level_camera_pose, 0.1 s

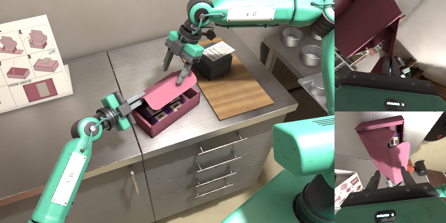R -7 609 672, -39 89 -24, 68 10 -73, 60. L -107 647 608, 68 15 72, -41 -73 54, 5. Base. Camera 786, -3 76 64, 100 4 0
R498652418461589476568510427060 L473662402568515572459427554005 B500500500

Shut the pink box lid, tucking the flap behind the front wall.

R496657417461589476568510427034 L473662402568515572459427554000
